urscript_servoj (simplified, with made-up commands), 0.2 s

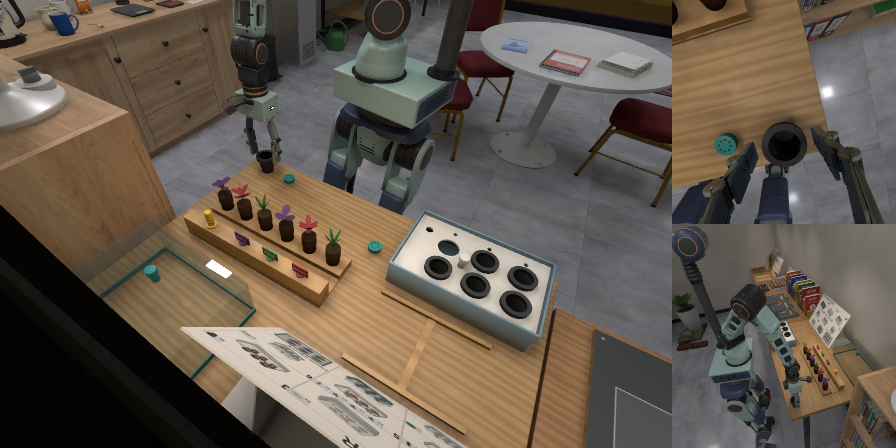R joints 52 38 19 134 -52 15 7, 309 -185 67, 0 0 -100, 14 -99 0, 74. Torso joints 443. Camera 812 505 644, -53 -43 -73, -65 76 3
servoj([0.9034, 0.6704, 0.3400, 2.3358, -0.9161, 0.2602, 0.1221])
rq_move(118)
set_torso([0.443])

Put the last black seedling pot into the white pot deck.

rq_move(175)
